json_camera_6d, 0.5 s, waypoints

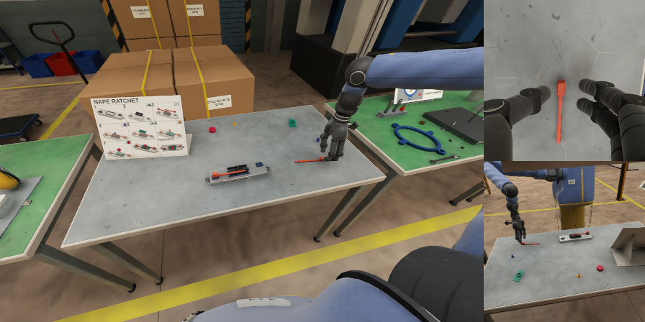R 393 -37 822, 1 72 70, 7 70 -71, 37, tips 0 -31 177, 15 29 178, -15 29 178. Base. Camera 620, 0 -70 -72
{"arm": {"position": [0.393, -0.037, 0.822], "rotation": [0.998, -0.052, 0.045, 0.068, 0.697, -0.714], "gripper": 0.037, "thumb": [0.000, -0.031, 0.177], "index": [0.015, 0.029, 0.178], "middle": [-0.015, 0.029, 0.178]}, "base": [0.000, 0.000, 0.000]}

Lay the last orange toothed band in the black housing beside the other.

{"arm": {"position": [0.389, -0.030, 0.834], "rotation": [0.998, -0.053, 0.046, 0.070, 0.697, -0.714], "gripper": 0.028, "thumb": [0.000, -0.026, 0.177], "index": [0.015, 0.024, 0.178], "middle": [-0.015, 0.024, 0.178]}, "base": [0.000, 0.000, 0.000]}
